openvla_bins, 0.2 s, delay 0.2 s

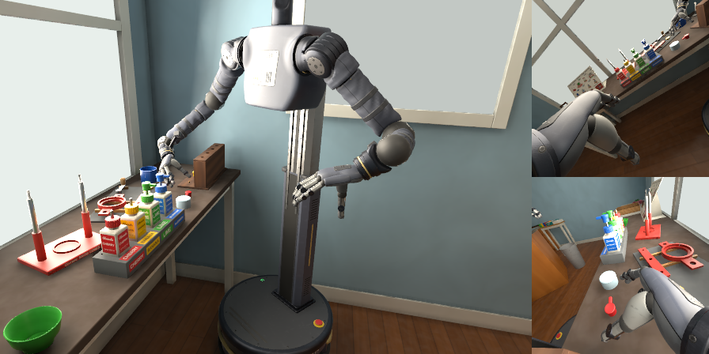R -368 10 1457, 67 74 -7, -40 28 -87, 96, tips 15 -12 123, 24 106 124, 6 106 125, -10 41 66, -21 39 60. L 133 74 847, -30 89 35, 95 32 -2, 96, tips 15 12 123, 21 -106 124, 4 -106 125, -13 -107 122, -28 -104 102. Base. Camera 1362, 4 -94 -33

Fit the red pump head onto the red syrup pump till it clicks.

129 128 127 131 89 122 182 128 132 128 128 123 128 128 123 128 128 128 128 128 128 128 128 128 128 128 128 128 255 128 128 128 128 128 128 128 128 128 128 128 128 128 128 128 128 128 128
